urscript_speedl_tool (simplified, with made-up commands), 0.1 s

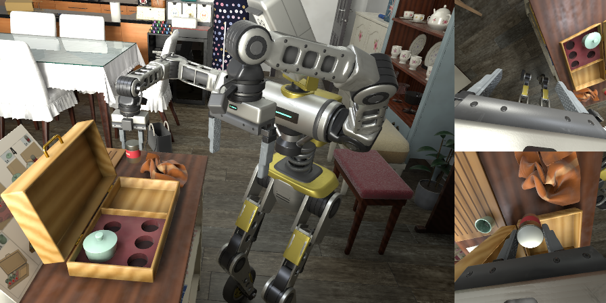R -289 562 1023, -1 100 1, 100 1 -5, 48. L 39 315 548, 0 100 0, -73 0 68, 110. Base. Camera 726, 3 48 87, 100 -6 0

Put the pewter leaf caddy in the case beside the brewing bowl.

right: speedl(in_tool([-0.319, -0.042, 0.002, 0.00, -0.01, -1.06]), a=5)
right: rq_move(154)
left: speedl(in_tool([0.000, 0.000, 0.000, 0.00, 0.00, 0.00]), a=5)
left: rq_move(0)
set_base([0.000, 0.000, 0.00])
